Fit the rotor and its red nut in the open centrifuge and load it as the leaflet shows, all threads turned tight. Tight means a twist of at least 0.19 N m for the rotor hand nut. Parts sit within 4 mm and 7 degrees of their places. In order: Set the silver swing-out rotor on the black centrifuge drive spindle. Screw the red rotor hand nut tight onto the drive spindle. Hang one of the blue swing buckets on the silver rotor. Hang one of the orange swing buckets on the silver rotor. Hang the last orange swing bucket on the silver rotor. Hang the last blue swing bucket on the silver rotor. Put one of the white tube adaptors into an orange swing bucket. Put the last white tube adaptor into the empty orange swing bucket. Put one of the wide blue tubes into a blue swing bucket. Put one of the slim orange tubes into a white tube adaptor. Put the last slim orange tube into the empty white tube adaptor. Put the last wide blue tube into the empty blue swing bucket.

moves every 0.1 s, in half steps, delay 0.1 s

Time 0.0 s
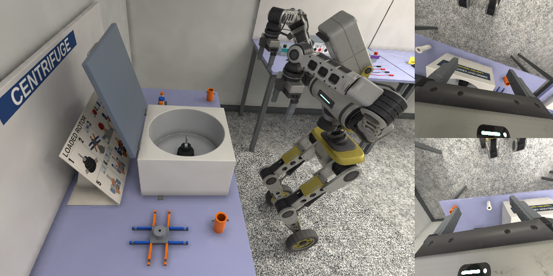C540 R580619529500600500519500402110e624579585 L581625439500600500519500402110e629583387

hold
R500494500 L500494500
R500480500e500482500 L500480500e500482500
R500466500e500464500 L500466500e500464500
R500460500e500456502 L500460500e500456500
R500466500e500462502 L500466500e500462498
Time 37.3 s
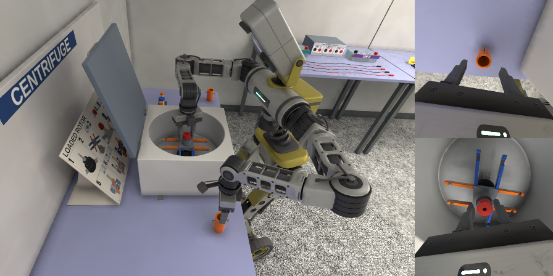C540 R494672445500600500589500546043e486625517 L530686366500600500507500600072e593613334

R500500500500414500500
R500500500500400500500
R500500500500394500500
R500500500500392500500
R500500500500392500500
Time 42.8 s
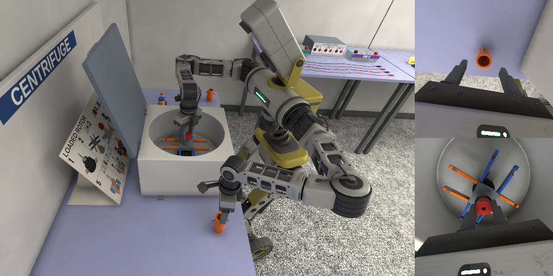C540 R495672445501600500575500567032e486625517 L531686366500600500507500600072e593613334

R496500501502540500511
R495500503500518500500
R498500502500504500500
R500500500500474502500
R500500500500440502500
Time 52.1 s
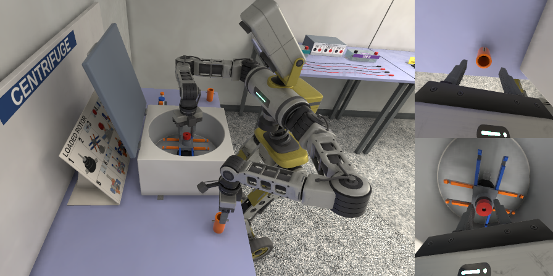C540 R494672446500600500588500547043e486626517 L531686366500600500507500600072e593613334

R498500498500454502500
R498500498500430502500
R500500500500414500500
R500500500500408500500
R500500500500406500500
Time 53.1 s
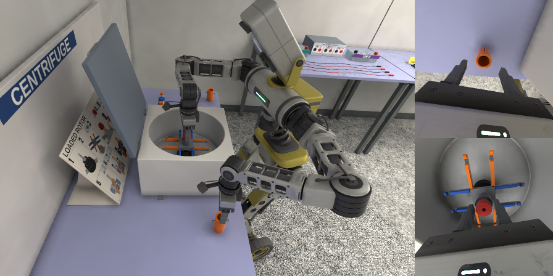C540 R494672446500600500474500596043e486626517 L531686366500600500507500600072e593613334

R500500500500408500500
R500500500500430500500
R500500500500460500477
R500500500500480500500
R498500502500490500500
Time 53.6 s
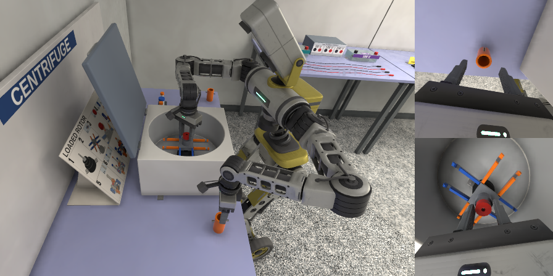C540 R494672445500600500418500558032e486625517 L531686366500600500507500600072e593613334

hold
hold
R500500502500518500500
R500500502500538500500
R500500502500548500500
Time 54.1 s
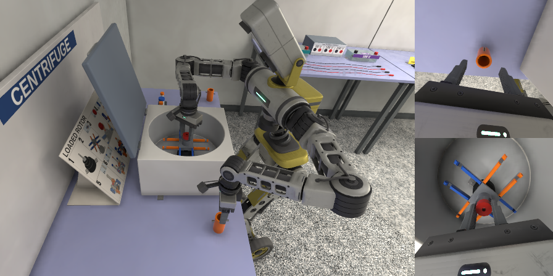C540 R494672445500600500418500558032e486626517 L531686366500600500507500600072e593613334

R498500500500548500500
R498500500500532500500
hold
hold
R498500502500504500514
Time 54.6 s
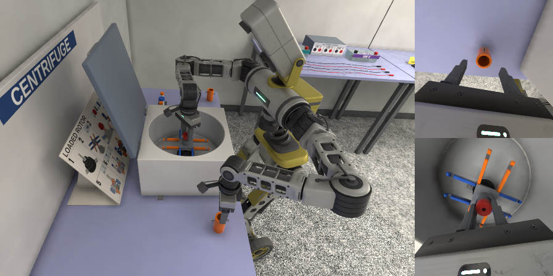C540 R494672445500600500438500579033e486626517 L531686366500600500507500600072e593613334

hold
R500500500
hold
R502498498
R500484500
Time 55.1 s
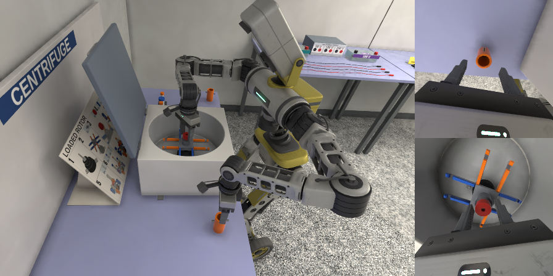C540 R494672446500600500440500580047e486626517 L530686366500600500507500600072e593613334

R498470502
R489466514500500502500
R476466530499504504525
R460460554497506506500
R446456569495508507500
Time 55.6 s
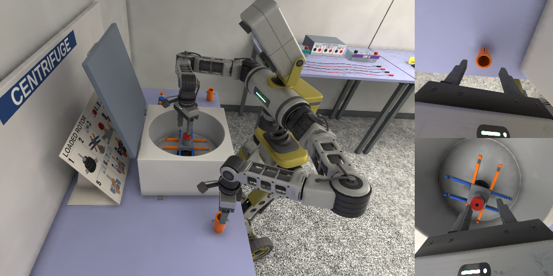C540 R490664450498600499441500581069e486622520 L531686366500600500507500600072e593613334

R440460580495508507500
R442468585495508507500
R443478587495508507500e531492583
R443484589497508508500e537492584
R442490591497506508500
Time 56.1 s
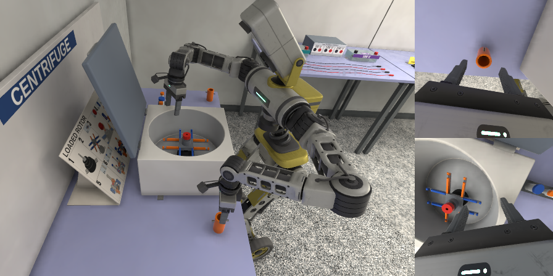C540 R473655475490599494448500585072e494619547 L531686366500600500507500600072e593613334

R442496591497506508500
R440502591497508508500
R433508585496512509500
R423516573496516511500
R415524562496518511500
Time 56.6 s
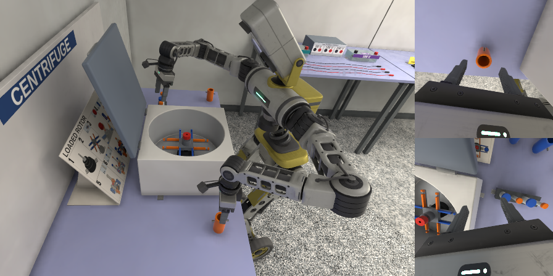C540 R458656497483598491455500589072e503620560 L531686366500600500507500600072e593613334

R408530548496520511500
R402536535495524513500
R398540522495526515500
R398542512495526515500
R398544503497528516500
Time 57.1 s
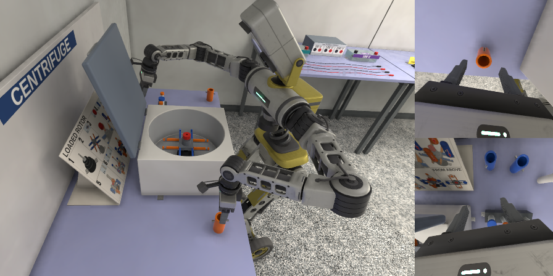C540 R432665507470595492474500597072e503624560 L531686366500600500507500600072e593613334

R398546499499528514500e465510447
R401550498499528514500
R405550499499528516500
R417550497499524514500
R434544496500518510500
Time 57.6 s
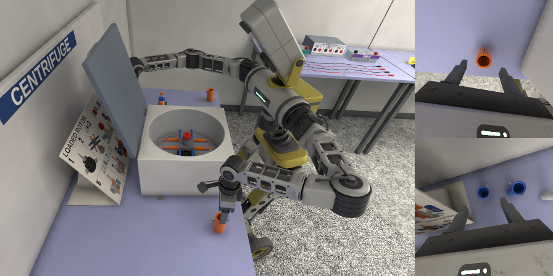C540 R406678509457590500499500600072e494628545 L530686366500600500507500600072e593613334

R458536496499512508500
R478528496
R491514496500502502500
hold
hold
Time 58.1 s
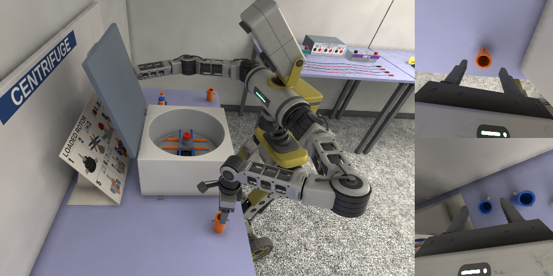C540 R398685508454588503507500600072e490632535 L530686366500600500507500600072e593613334

hold
R500514500
R500528498
R502542498
R502546498
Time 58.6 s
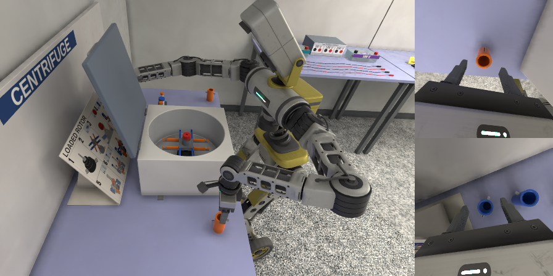C540 R398689508453588503507500600072e490633534 L530686366500600500507500600072e593613334

R502540498
R500526498
R500512500
hold
hold
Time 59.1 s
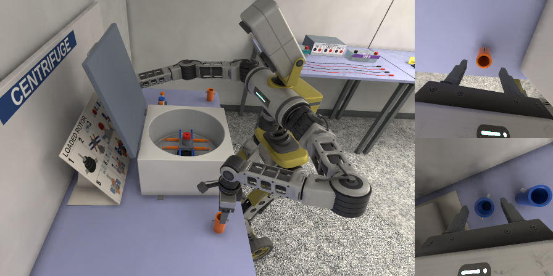C540 R398697508453588503507500600072e490637532 L530686366500600500507500600072e593613334

R500500500500500500464
hold
hold
hold
R500498500
R502488500500500500492
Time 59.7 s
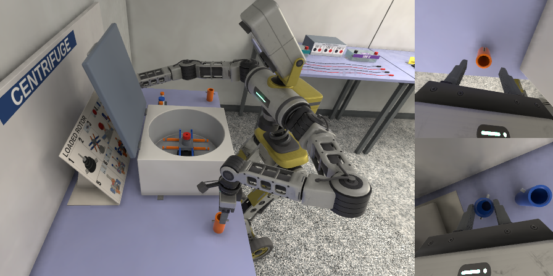C540 R398697508453588503507500600042e490637532 L531686366500600500507500600072e593613334

R506474501
R522456500500498502500
R544442502500494500500
R560430503500492500500
R569422503500492500500
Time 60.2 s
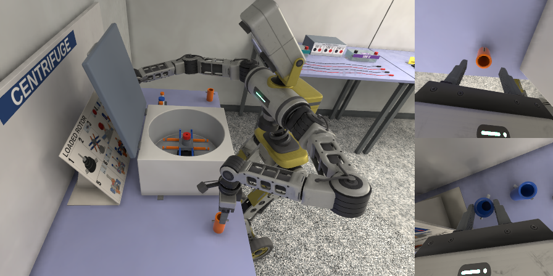C540 R405686508453588502504500600042e492633541 L530686366500600500507500600072e593613334

R571420501500490498500
R571418501500490498500
R572418497498492500500
R572420493498490500500
R572420487500490498500
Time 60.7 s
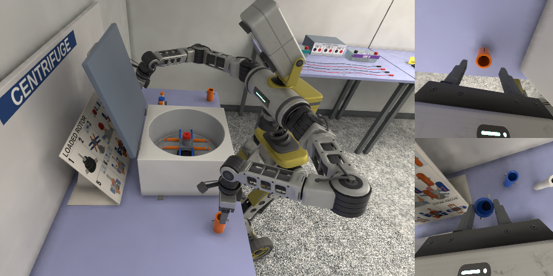C540 R426663508453588497495500600042e503624560 L531686366500600500507500600072e593613334

R568420482500490498500
R568420476500490500500
R567420468500488500500
R567426457500488500500e497474495
R565434445500486500500e489468484
